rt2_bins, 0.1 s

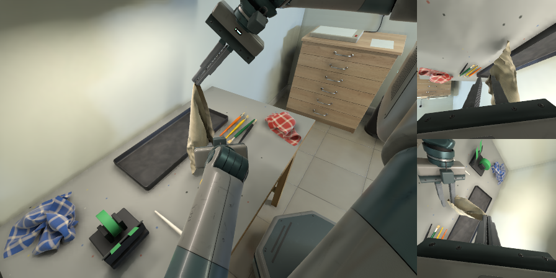R 525 165 1145, 57 32 -76, 70 29 65, 1. L 474 164 924, 55 -61 -57, 74 67 0, 28. Base. Camera 194 531 1378, 48 -56 -67, -79 -61 -5

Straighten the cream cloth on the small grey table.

0 128 128 128 128 128 128 255 128 128 128 128 128 128 200 128 128 128
